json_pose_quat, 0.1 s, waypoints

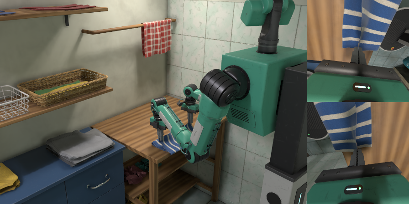R 612 -167 62, -4 -1 -100, 99 15 -4, 2. L 568 116 60, -5 -2 -100, -99 -16 5, 2. Base. Camera -576 1069 894, 73 -57 -38, -62 -78 0
{"right": {"position": [0.612, -0.167, 0.062], "rotation": [0.014, -0.653, -0.757, 0.017], "gripper": 0.002}, "left": {"position": [0.568, 0.116, 0.060], "rotation": [0.022, 0.760, -0.649, -0.012], "gripper": 0.002}, "base": [0.000, 0.000, 0.000]}

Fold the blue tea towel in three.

{"right": {"position": [0.625, -0.162, 0.049], "rotation": [0.037, -0.653, -0.756, 0.043], "gripper": 0.000}, "left": {"position": [0.578, 0.116, 0.048], "rotation": [0.052, 0.756, -0.651, -0.035], "gripper": 0.000}, "base": [-0.001, 0.000, 0.000]}
